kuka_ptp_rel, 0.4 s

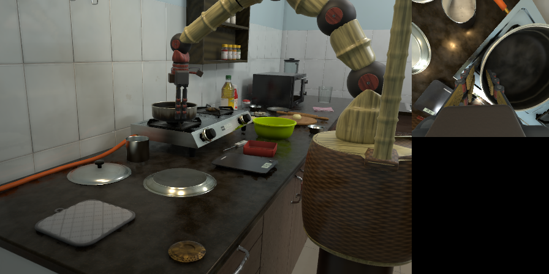R joints 0 31 18 74 -3 53 -43, 730 -13 174, 5 -5 -100, 70 -71 7, 30. Torso joints 256. Base. Camera 7 1172 425, 44 -87 -25, -89 -46 2

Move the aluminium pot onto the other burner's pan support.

PTP_REL {A1 -0.03, A2 0.06, A3 0.02, A4 -0.02, A5 -0.03, A6 -0.02, A7 0.06}
GRIP(0.0)
